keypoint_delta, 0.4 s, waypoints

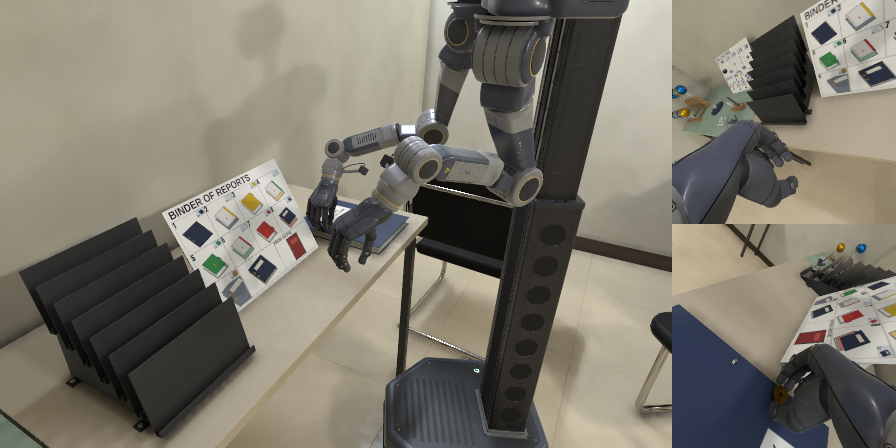R -34 693 1310, -1 100 0, -42 0 -91, 23, tips 15 27 124, 21 66 125, 4 64 125, -13 63 122, -28 65 109. L 31 498 795, 0 100 0, 99 0 17, 20, tips 15 -29 124, 21 -64 126, 4 -64 125, -12 -65 122, -28 -67 109. Base. Camera 739, 0 47 88, 100 1 0

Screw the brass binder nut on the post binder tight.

R500500500506501488494501512t501507499i499497500m500498500r500499500l500499500 L499500500497500499506501500t500500500i500500500m500500500r500501500l500500500 B500501500
